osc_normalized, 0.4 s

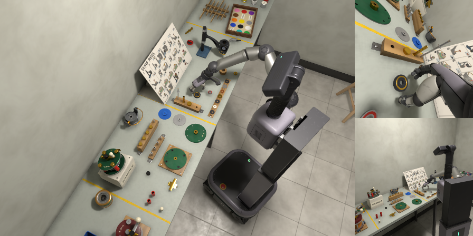R 531 -10 44, 2 -6 -100, 40 92 -5, 56, tips 13 5 104, 20 73 105, 5 73 105, -8 34 55. Base. Camera -141 798 1515, 36 -34 -87, -68 -73 0

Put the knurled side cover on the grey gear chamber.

[-0.012, 0.021, -0.032, 0.036, 0.010, -0.009, -0.38, 0.000, 0.000, 0.000, 0.000, 0.000, 0.000, 0.000, 0.000, 0.000, 0.000, 0.000, 0.000, 0.000, 0.000, 0.000]
